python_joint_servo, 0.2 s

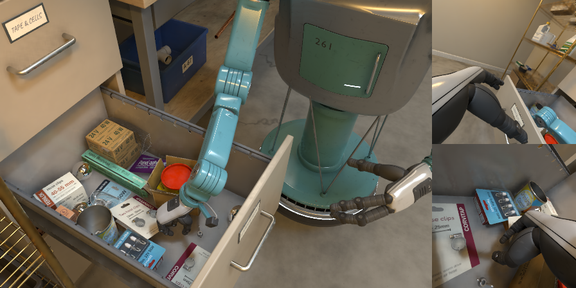R joints 48 -1 -20 59 158 78 -100, 628 -204 469, -6 9 -99, 54 -84 -10, 11, tips 15 28 124, 15 65 125, 6 44 74. L joints 25 37 -7 128 64 -51 57, 534 131 792, 5 -91 -41, -100 -6 2, 96, tips 15 12 123, 21 -106 124, 4 -106 125. Torso joints 90. Camera 1003 133 1335, -59 -35 -73, -51 86 0
right.servo_j([0.835, -0.020, -0.358, 1.032, 2.749, 1.361, -1.745])
right.gripper.move(0.011)
right.move_thumb(0.015, 0.028, 0.124)
right.move_index(0.015, 0.065, 0.125)
right.move_middle(0.006, 0.044, 0.074)
left.servo_j([0.429, 0.653, -0.120, 2.230, 1.125, -0.888, 0.993])
left.gripper.move(0.096)
left.move_thumb(0.015, 0.012, 0.123)
left.move_index(0.021, -0.106, 0.124)
left.move_middle(0.004, -0.106, 0.125)
torso.move(0.090)

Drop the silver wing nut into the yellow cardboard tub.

right.servo_j([0.825, -0.020, -0.348, 1.054, 2.771, 1.371, -1.769])
right.move_middle(0.006, 0.044, 0.075)
